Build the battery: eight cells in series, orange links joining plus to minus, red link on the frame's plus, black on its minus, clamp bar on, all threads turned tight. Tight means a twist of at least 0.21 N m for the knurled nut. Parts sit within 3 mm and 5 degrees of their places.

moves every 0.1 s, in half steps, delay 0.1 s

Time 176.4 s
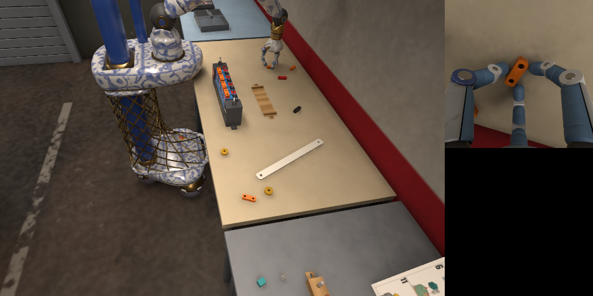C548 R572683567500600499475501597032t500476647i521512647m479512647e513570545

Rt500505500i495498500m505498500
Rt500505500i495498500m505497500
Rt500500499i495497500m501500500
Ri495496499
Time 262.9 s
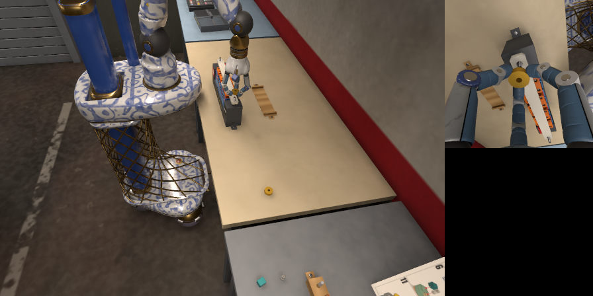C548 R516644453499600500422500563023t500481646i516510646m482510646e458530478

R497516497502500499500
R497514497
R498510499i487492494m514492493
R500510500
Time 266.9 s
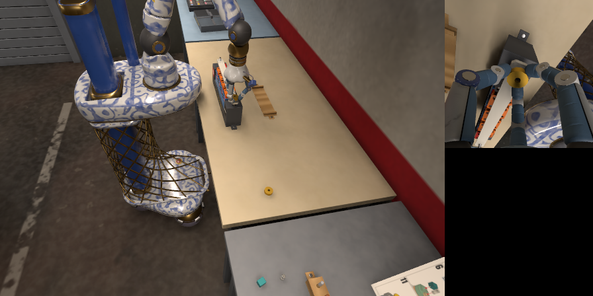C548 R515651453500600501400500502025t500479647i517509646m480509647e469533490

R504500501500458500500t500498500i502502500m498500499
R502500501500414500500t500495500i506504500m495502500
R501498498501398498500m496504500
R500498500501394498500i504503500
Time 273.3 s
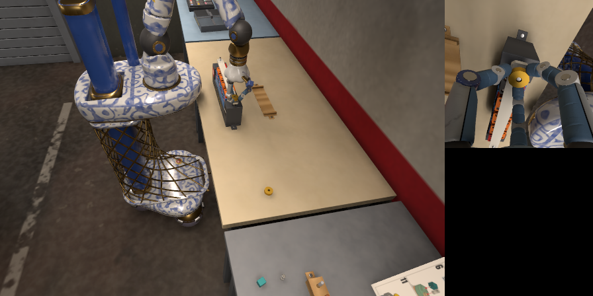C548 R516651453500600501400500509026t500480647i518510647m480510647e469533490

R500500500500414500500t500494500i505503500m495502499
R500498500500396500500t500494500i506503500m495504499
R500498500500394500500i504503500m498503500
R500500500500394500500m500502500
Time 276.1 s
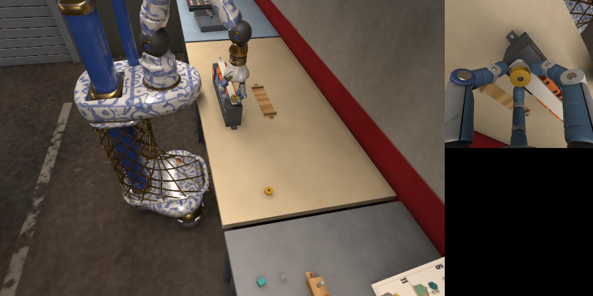C548 R516651453500600501443499582034t500476647i522513647m477513646e462532476

Rt500506500i495497500m504498500
R500500500500498500500t500506500i495497500m504498500
Rt500500499i499500499m504498500
R500500500500508500500t500504498i494496497m504498498
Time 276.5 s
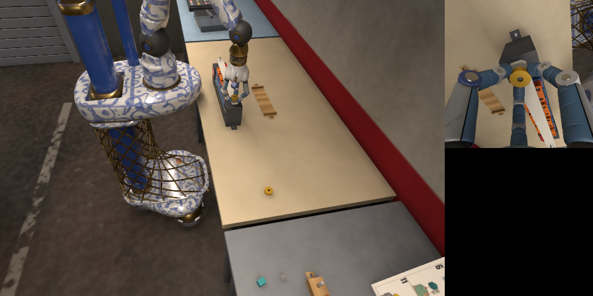C548 R516651453500600501423499564025t500481648i518511648m481511647e462532476

R500500500500546500500t500509496i489493494m509495495
R500500500500586500500t500510496i488493494m509494495
R500500500500602500500i487494494m509493495
R500500500500606500500t500510495i485494493m510492495
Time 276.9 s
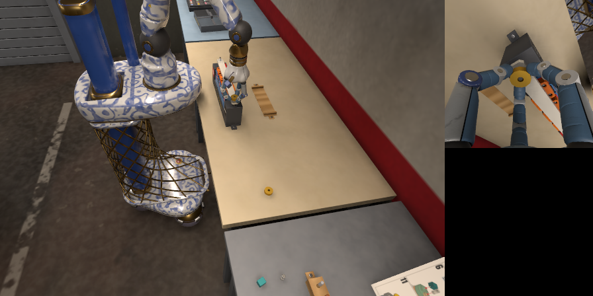C548 R516651453500600501449499586023t500482647i519509647m483511646e462532476

R502498501500606500500t500511495i484493492m511491494
R502498501502608501500t500512495i483493492
R502500501502606501500
R504498501499606502500
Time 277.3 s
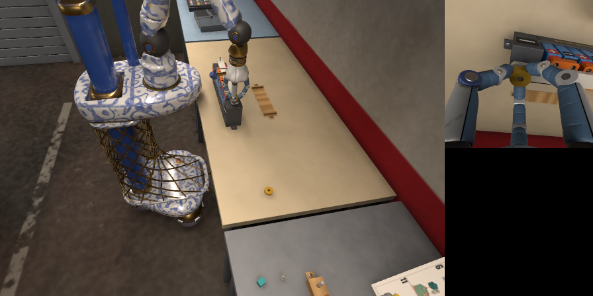C548 R515651453500600501527499596023t500482647i519509647m483511646e463532478

R504498501499608502500i483494492
R504500499500606500500
R504498499500606500500
R504498499500606500500
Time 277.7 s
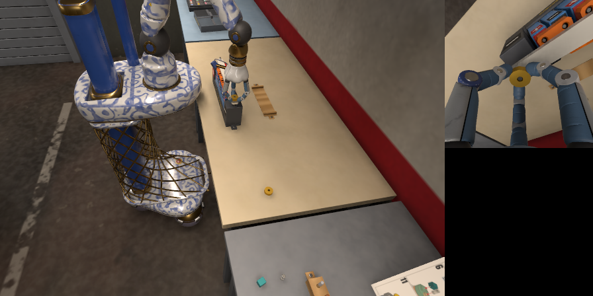C548 R515651453499600501589500546023t500482647i518509647m483510646e464532479

R504500499500606500500
R505498497498608499500
R505498497498606499500
R505498497501606498500i483496493m510491494
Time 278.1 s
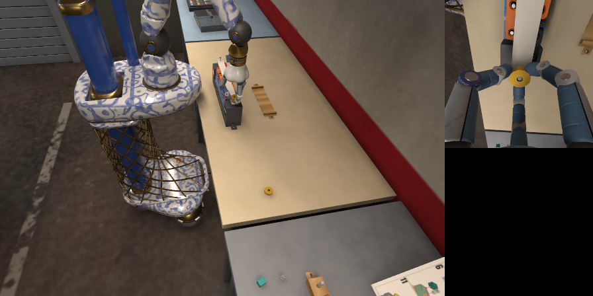C548 R515651454499600501594501467023t500481647i518508647m483510646e464532481

R504498495501608498500
R504498495498606499500
R504498495498606501500
R502498494500604500500
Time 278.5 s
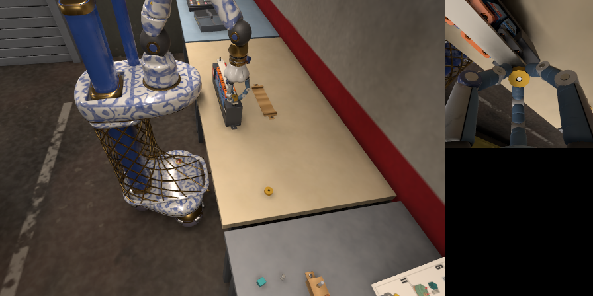C548 R515651454500600501541501409023t500481647i517509647m482509646e465532482

R502498494500606500500i486495493m513493494e506502516
R499498496498608499500
R499498496498608499500
R499498496500606500500
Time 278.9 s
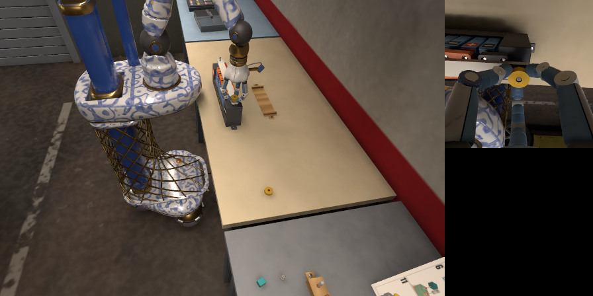C548 R516651454500600501462501408023t500481647i516509647m481509646e466532485

R499498496499606502500
R499500498499606502500t500510495i490496495m510495495
R499500498499608502500t500503499i497499499m504498499
R499498498499600502500t500499500i501500500m499500500
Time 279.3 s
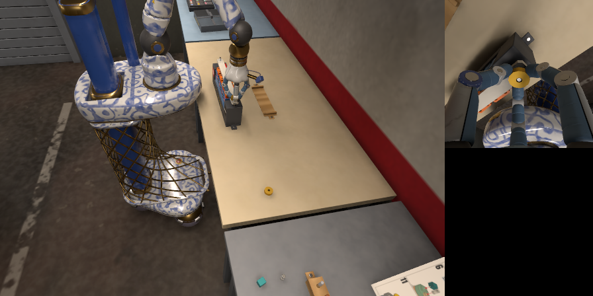C548 R516651453500600501407500464023t500482647i516509646m481509646e468533488

R498500499498560499500t500498500i501501500m499500500
R498502499498514499500t500498500i501501500m499500500
R500500500500458500500t500497500i502502500m498500500
R501500498500414500500t500493500i504503500m495503500
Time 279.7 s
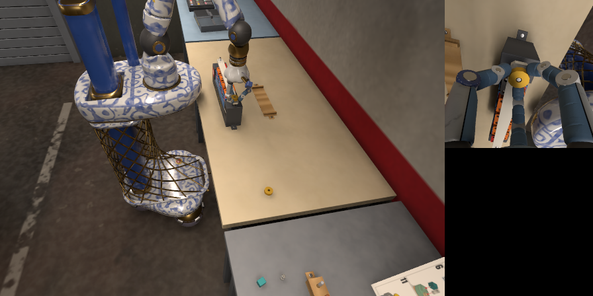C548 R516651453500600501400500509027t500479647i518510647m479510647e469533490

R500500500500396500500t500493500i506504500m494504500
R500500500500394500500m496503500
R500498500501394498500m500501500
R500498500501394498500
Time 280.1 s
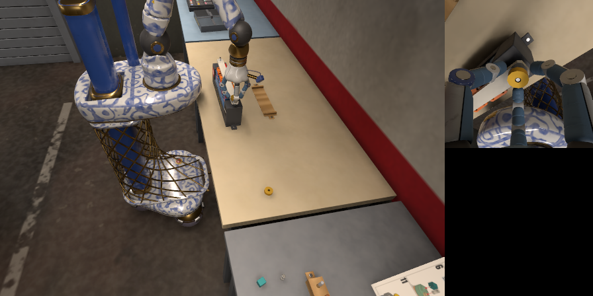C548 R516651453500600501419500441040t500472647i523513647m474514647e468533487

R500500500500394500500t500501500
R502500501500394500500t500501499
R500500500500394500500
R500500500500394500500
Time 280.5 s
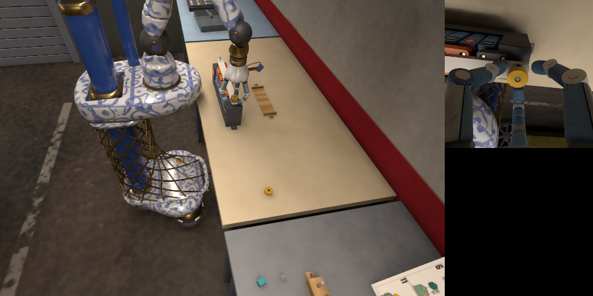C548 R516651453500600501488501401040t500472647i524514647m475514647e466532484

R500500500500394500500
R500498500501394498500
R500498500500394500500
R500500500500394500500
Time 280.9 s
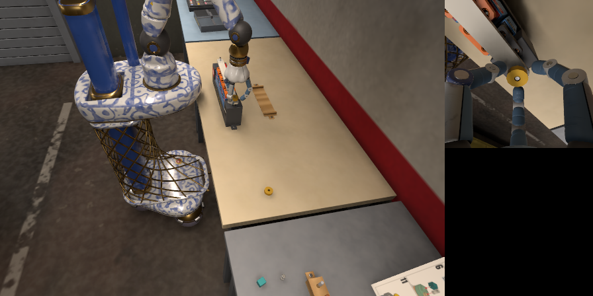C548 R516651453500600501564500423040t500472646i524514647m475514647e465532482

R502500501502394501500
R500500500500394500500
R500500500500394500500
R500500500500394500500
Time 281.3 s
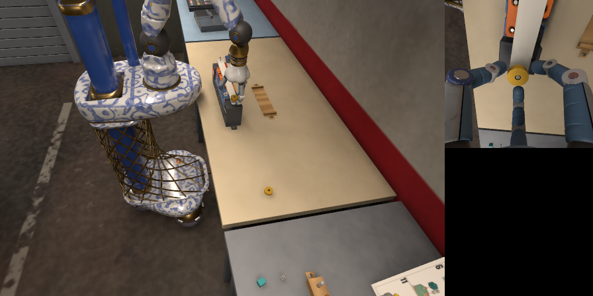C548 R516651453500600501600500494040t500472646i524514647m475514647e464532480

R500500500500392500500
R498498499501392498500
R500498500501394498500
R500500500500396500500
